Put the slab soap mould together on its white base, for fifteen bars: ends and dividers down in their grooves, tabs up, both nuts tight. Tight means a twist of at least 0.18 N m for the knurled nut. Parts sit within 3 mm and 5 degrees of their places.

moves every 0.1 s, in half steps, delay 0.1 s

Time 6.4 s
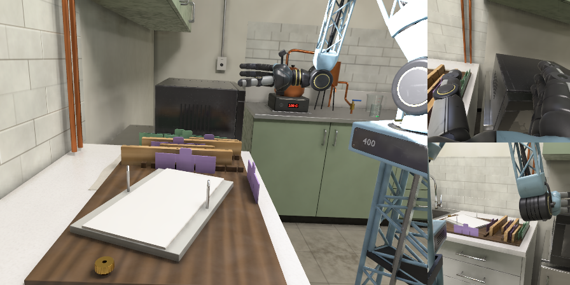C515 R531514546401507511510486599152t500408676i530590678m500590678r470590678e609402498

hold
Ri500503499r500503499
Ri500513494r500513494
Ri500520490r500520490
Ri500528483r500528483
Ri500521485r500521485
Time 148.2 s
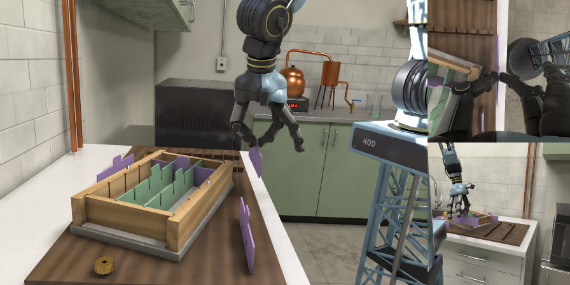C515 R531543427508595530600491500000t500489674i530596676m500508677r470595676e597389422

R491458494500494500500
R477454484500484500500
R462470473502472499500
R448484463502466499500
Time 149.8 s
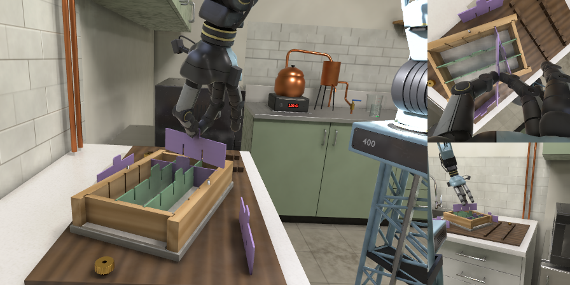C515 R494532401482594528563489577000t500489674i530594677m500508677r470595676e589393417

R448496463498462501500
R450504467498464501500
R458518471498468501500e473514489
R470532482501480502500e473516485
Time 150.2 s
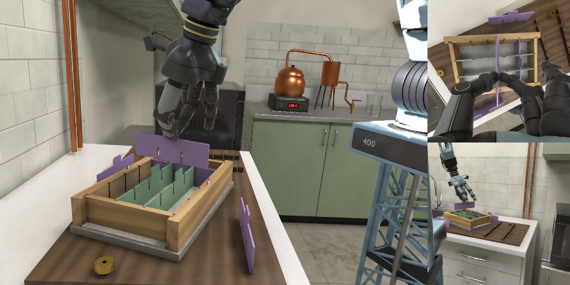C515 R483532394476594522541489590000t500489674i530594677m500508677r470595676e583395417

R486538490501490502500e476514487
R498528497e485508493
hold
hold
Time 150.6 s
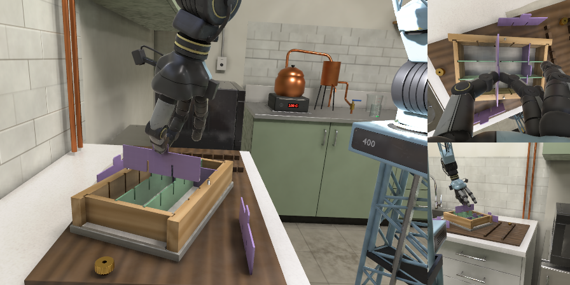C515 R480538392474594521535489593000t500489674i530594677m500508677r470595676e578398414

hold
hold
R500508500499500498500
R501514502
R501516502
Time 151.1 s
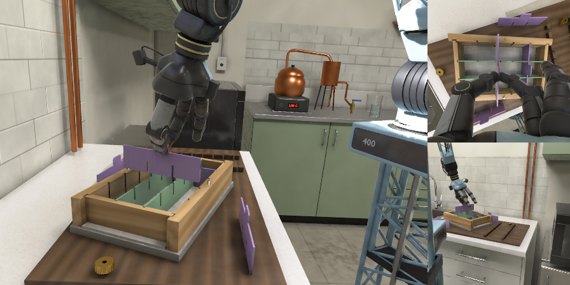C515 R480539392474594521535489593000t500489674i530594677m500508677r470595676e578398414

R500512500
R502508499
R500510500
R500510500
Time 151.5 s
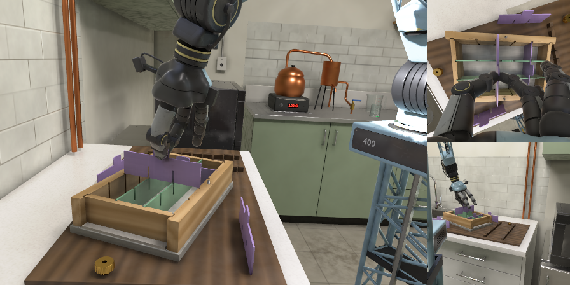C515 R481541392474594521535489593000t500489674i530594677m500508677r470595676e577399414

R500512500
hold
hold
hold
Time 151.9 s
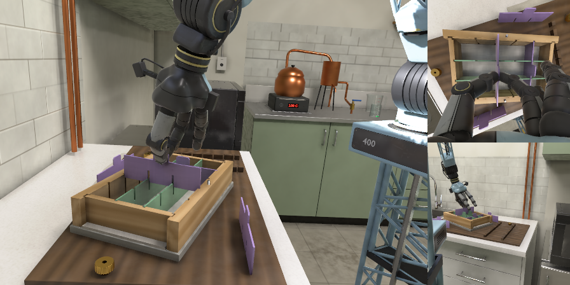C515 R481544392474594521535489593000t500489674i530594677m500508677r470595676e575400413

R500518500
R500536500
R500546500
R499540498
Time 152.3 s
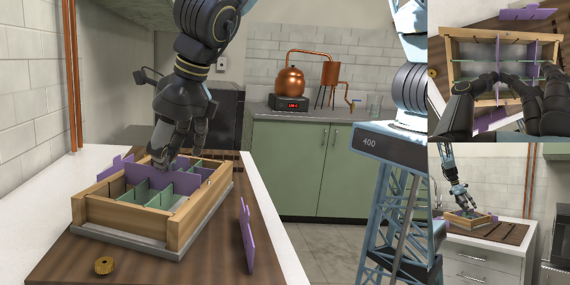C515 R481548392474594521535489593000t500489674i530594677m500508677r470595676e574401412

R500530500
R500524500
hold
hold
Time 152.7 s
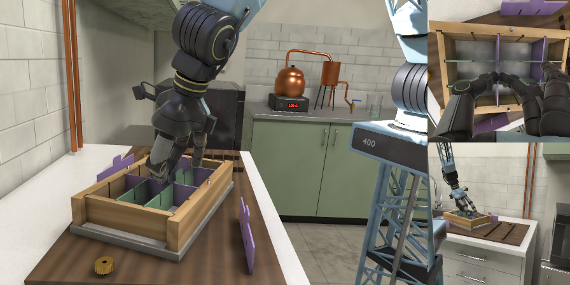C515 R480554392474594521535489593000t500489674i530594677m500508677r470595676e570404410

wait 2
Rt500511495m500483492
Rt500501500m500499500
Rt500499500m500501500
hold
Rt500499499m500500499
Rt500499500
Rt500496500m500503500
Rt500495500m500503500
Rt500496500
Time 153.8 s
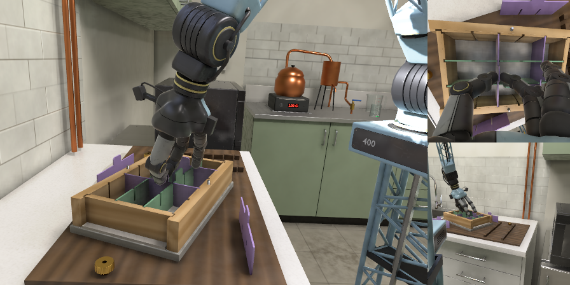C515 R480554392474594521535489593002t500486674i530594677m500512677r470595676e570404410

Rt500498501i500515492m500503501r500514492
R500490500t500498501i500519490m500503501r500517491
R500470500i500518489r500517490
R504454499500494500500i500513490r500516489
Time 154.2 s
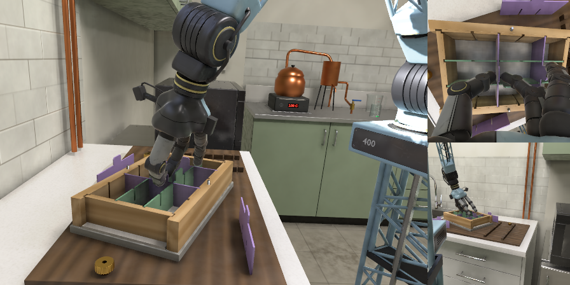C515 R480554392474594521535489593010t500482675i530606671m500515678r470606671e570404410

R512452496499484498500t500499501i500510492r500513490
R522466490499474498500t500499501i500509492m500501500e534476520
R526484485499466498500i500506495r500504496e530482518
R529496482501460497500i500504497r500502498e523486518
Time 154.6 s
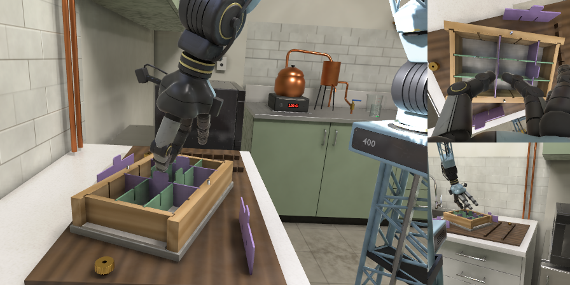C515 R483545391473595518526489596012t500481676i530621660m500517678r470622659e576399415

R530502487501460497500
R530502487499460496500
R530502484498460497500
R530502484498460497500
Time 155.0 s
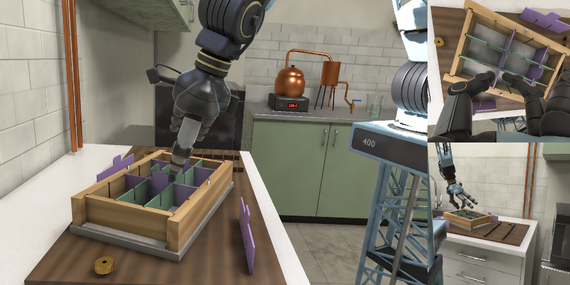C515 R488545387470595510498489599013t500481676i530625657m500517678r470624657e580397419

R529504485499462498500
R529502485501462497500
R529502485501460497500
R529502485499460496500
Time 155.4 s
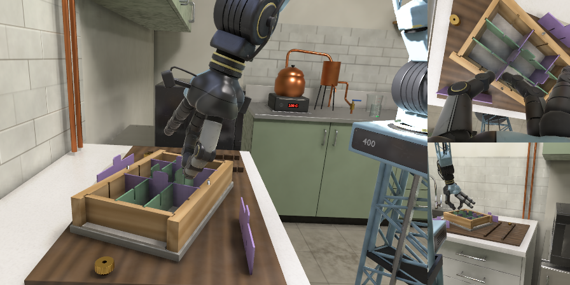C515 R495546383470595501468489594013t500481676i530625657m500517678r470624657e582395425

R529504485498460497500
R529502485498460497500
R530502484501460497500
R529502485501462497500e499498523
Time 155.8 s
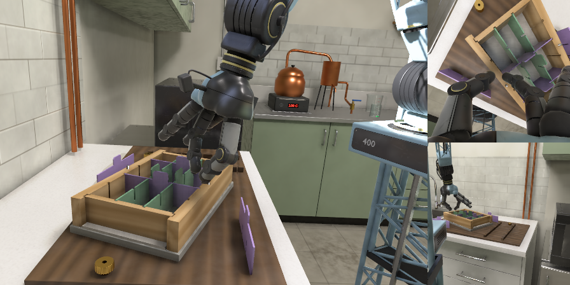C515 R500546381472596494445490583013t500481676i530625657m500517678r470624657e583394430

R527504483501462497500
R527504483501460497500
R529502485502460499500
R529502485502460499500e485510545
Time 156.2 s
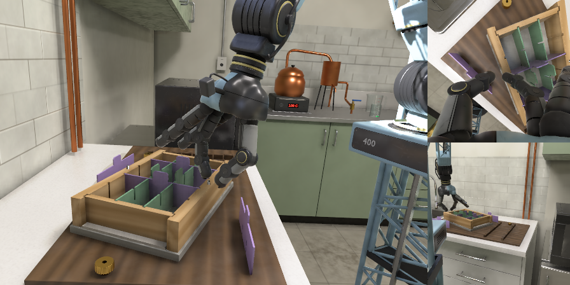C515 R506547377476596488424490565013t500481676i530625657m500517678r470624657e582394435

R529502482501460497500e475516559
R529504485501462497500e467522569
R529502485501462497500e464524567
R527502483501460497500
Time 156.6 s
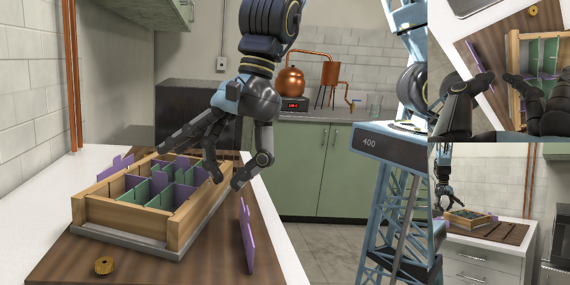C515 R512547374481597483409489541013t500481676i530625657m500517678r470624657e579396444

R525502483501460497500
R526504485501462497500
R526504485502466499500
R521512488502472499500
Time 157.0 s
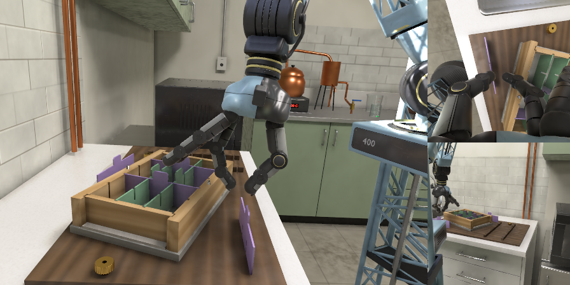C515 R517548370487597480402490515013t500481676i530625657m500517678r470624657e573400454

R513526491501482497500
R507530495499490498500
R503518498
R503504501
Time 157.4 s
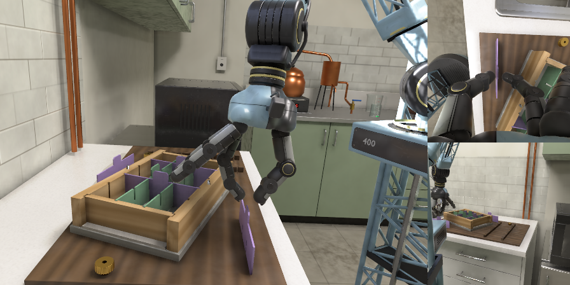C515 R521552369491597479400491500013t500481676i530625657m500517678r470624657e567404456

hold
hold
R498514501502500499500
R498528501e484508480
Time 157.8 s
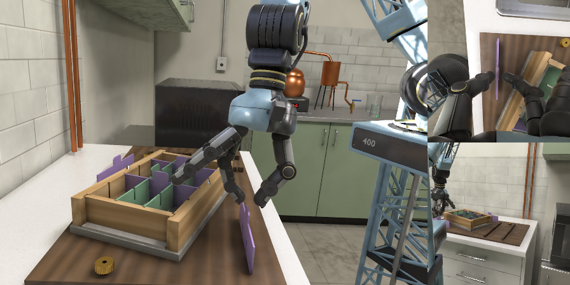C515 R521552369491597479400491500013t500481676i530625657m500517678r470624657e567404456

R498536501503500501500e481510476
R498528501e486508480
R501516502e492504489
R501506502500500500500e498500494
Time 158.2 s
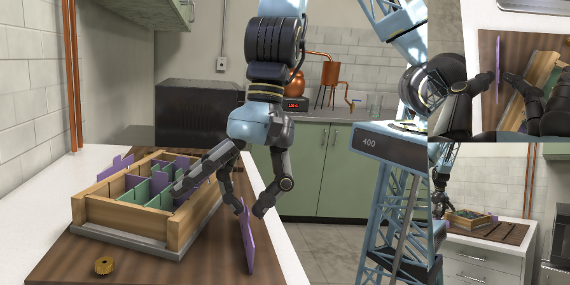C515 R521558369491598480400491500013t500481676i530625657m500517678r470624657e564406453

Re501500497
Rt500502500m500499500
Rt500505500m500496500
Rt500505500
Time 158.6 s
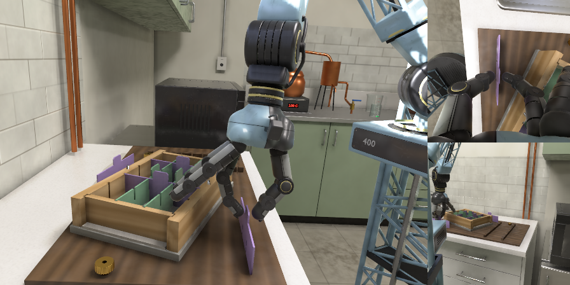C515 R521559369491598480400491500013t500481676i530625657m500517678r470624657e563406452

Rt500505500m500496500
Rt500505500m500495500
Rt500505500
R500498500t500505500m500495500
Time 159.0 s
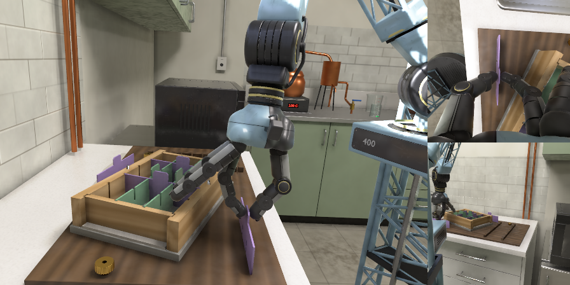C515 R521559369491598480400491500002t500487676i530625657m500512678r470624657e563406452

R500492500t500504498m500493497
R498486501t500513493i500496503m500479489r500494505
R498476501t500521488i500493506m500468481r500493506
R500468500t500523487i500493506m500466479r500492506
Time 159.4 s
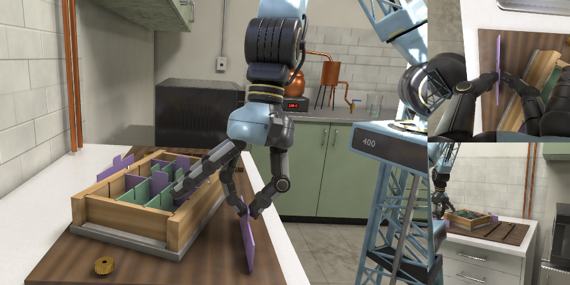C515 R521558369491598480400491500000t500489676i530624658m500510678r470623658e564406453

R500454500i500492506m500466480r500492506
R500446500i500492506r500492506e534482520
R498448501i500492506r500492505e531482517
R500460500i500492505r500492505e524488513
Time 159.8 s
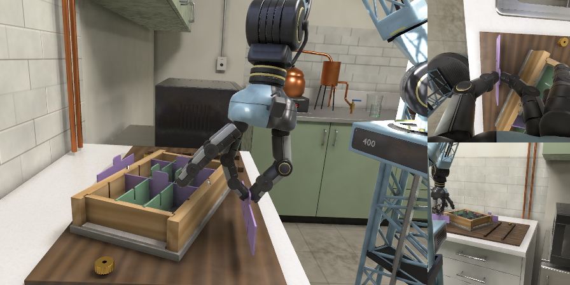C515 R521549369491598480400491500000t500490675i530614666m500510677r470613666e569403456

R499478498i500493505r500492505e511496509
Rr500492505e503500505
Ri500496502r500492505
R500500500i500501499r500494503
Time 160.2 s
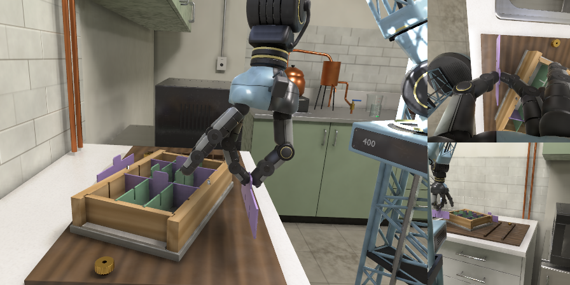C515 R521544369491598480400491500000t500490675i530607671m500510677r470603672e573401458

hold
R498488501i500498501
R498466501500502500500r500498501
R495448506500508500500e527490525
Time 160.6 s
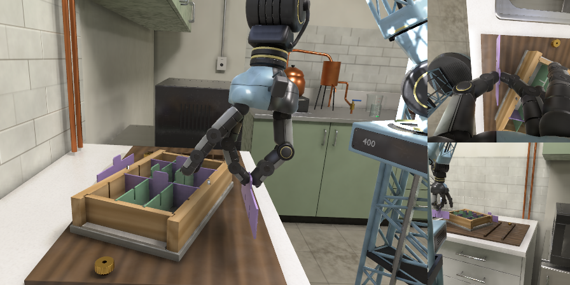C515 R520543369491598480400491500000t500490675i530606671m500510677r470597675e573401458

R487444514500520500500e528492529
R479458522500530500500i500498501r500498500e523494526
R475478524500536500500e517492507
R475494524500538500500e516488489
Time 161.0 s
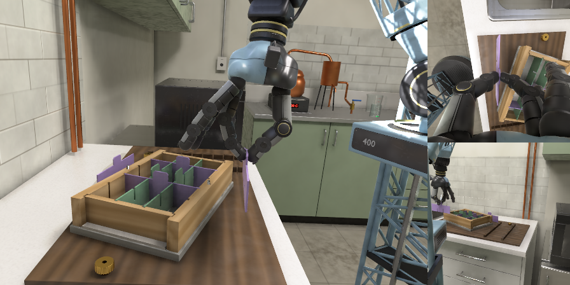C515 R518533371489598481401491512000t500490675i530602673m500510677r470595676e579399463

R473500524500540500500i500498501e519484475
R473502524500540500500e520484469
R474500525501540502500
R474500525501538502500
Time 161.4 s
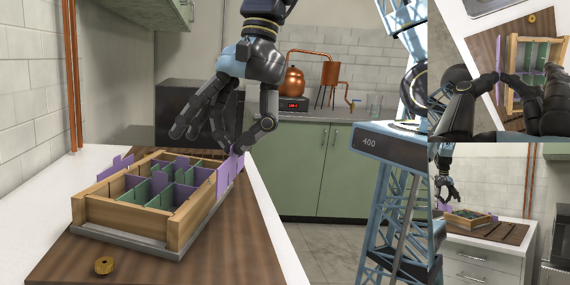C515 R513533376484598485408491538000t500490675i530600674m500510677r470594676e582397460

R474498525501538502500
R474500525500540500500
R474500525502540499500
R474500525503540501500
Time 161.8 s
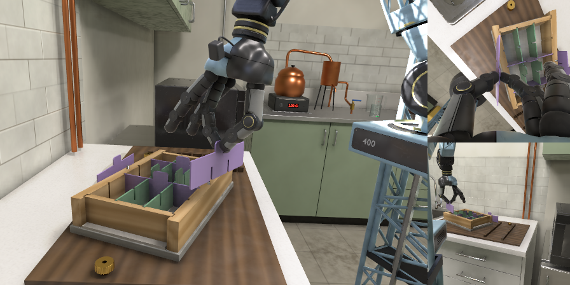C515 R507533382481598490422491562000t500490675i530600675m500510677r470594676e585395455

R474500525501538502500
R474498525501538502500
R474498525501540502500
R474500525503540501500
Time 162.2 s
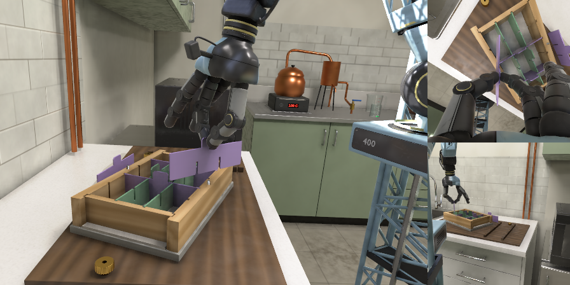C515 R502533387479598496442491581000t500490675i530600675m500510677r470594676e585394450

R473500524500540500500
R471500525500538500500
R472500527500538500500
R474500525503538501500
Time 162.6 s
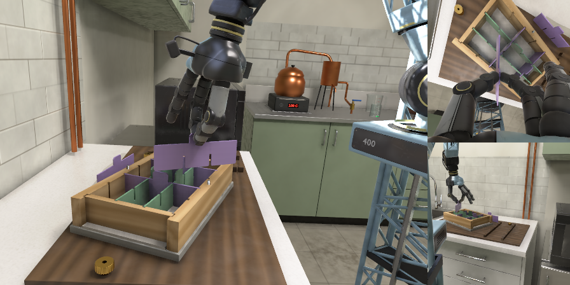C515 R496533392479598502466491594000t500490675i530600675m500510677r470594676e583394448

R474500525503540501500
R474500525503540501500
R471500525501540502500
R473500524500538500500
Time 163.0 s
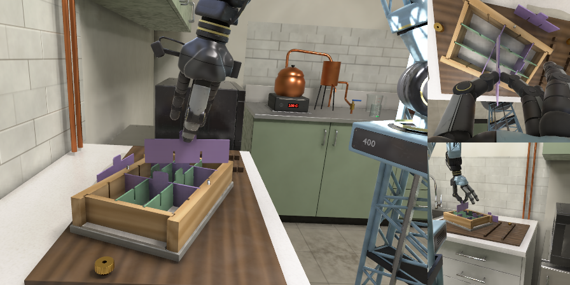C515 R491533398480598509493490599000t500490675i530600675m500510677r470594676e580396445

R471498525500538500500
R474502525503538501500
R476506522503534501500
R483518517501526502500
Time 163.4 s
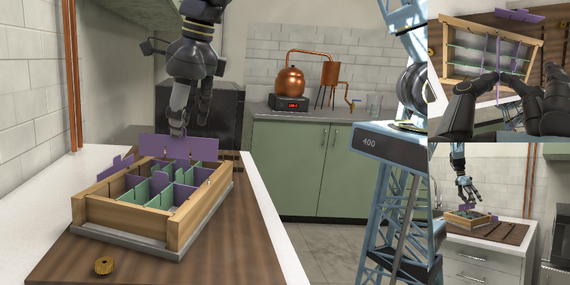C515 R485533403484598514520490597000t500490675i530600675m500510677r470594676e576398444

R487532514500516500500e476514490
R495534506500508500500
R497520499
R500504500
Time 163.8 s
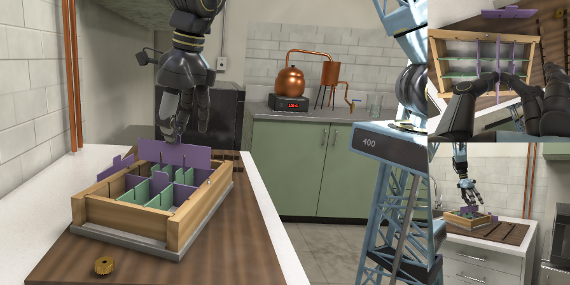C515 R483538405486598516533489594000t500490675i530600675m500510677r470594676e571400442

hold
hold
R502506499501500502500t500521489i500499500m500465479
R503510498502502503500
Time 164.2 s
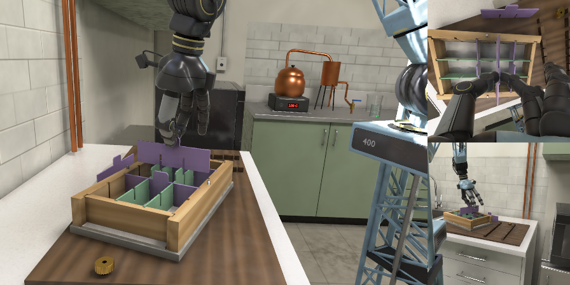C515 R483539405486598516533489594000t500490675i530600675m500510677r470594676e571401442

R503512498i500498500
R502510499i500497501
R501510502
R500510500
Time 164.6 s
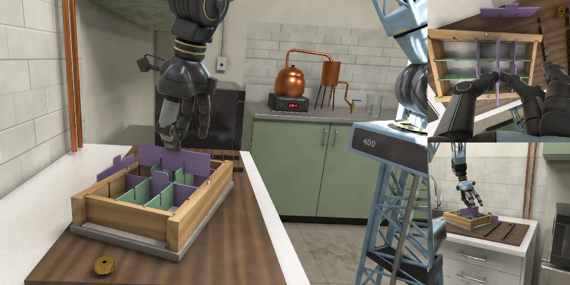C515 R483541405484597518534489593000t500490675i530597675m500510677r470594676e570401441

R499512498
R499512498
hold
hold
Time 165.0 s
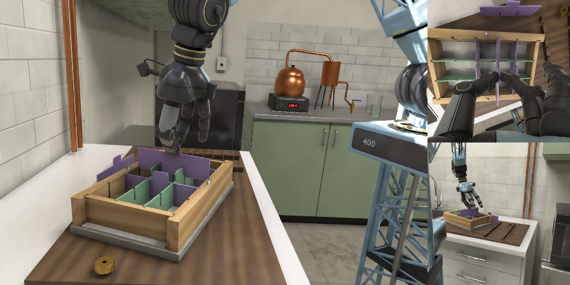C515 R483543405484597518534489593000t500490675i530596676m500510677r470594676e568402441

hold
R501518502
R501536502
R501546502
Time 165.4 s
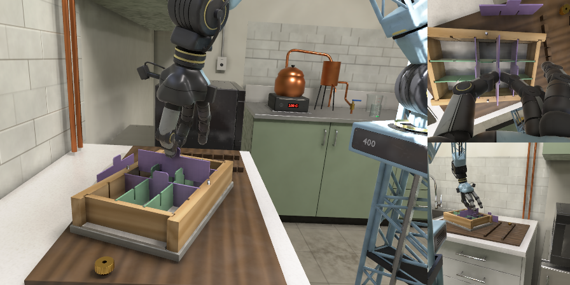C515 R483546405484597518534489593000t500490675i530596676m500510677r470594676e568402441

R502542499
R502532499
R500522500502500499500
R500510500
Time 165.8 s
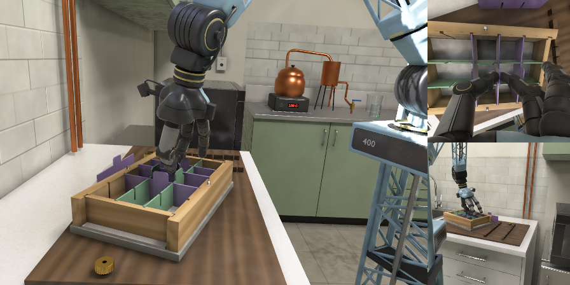C515 R483553405484597518534489593000t500490675i530596676m500510677r470594676e563405440

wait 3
Rt500516492i500499500m500473485
Rt500506498m500490496
Rt500499500i500501500m500500501
Ri500501500m500501500
R500504500t500499500
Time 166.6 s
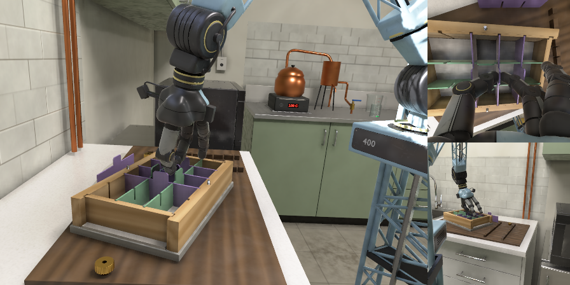C515 R483554405485597518534488593000t500489675i530596676m500511678r470594676e562406439

Rm500500499
Rt500497499i500502499m500502499r500502499
Rt500492500i500511494m500506500r500511495
Rt500491500i500517490m500507500r500517491
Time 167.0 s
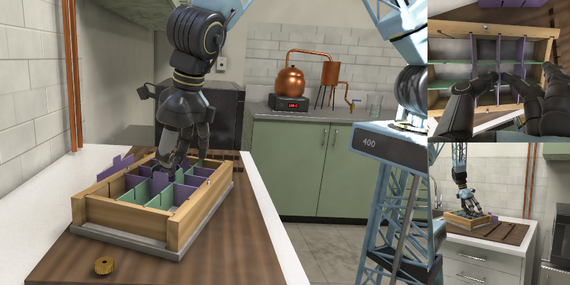C515 R483554405485597518534488593003t500487675i530597675m500513677r470595676e562406439

Rt500494501i500516490m500504501r500520488
R500496500t500498501i500515490r500518488
R500480500i500511492m500499500r500512491
R498460501500502500500i500509493m500499500r500508494
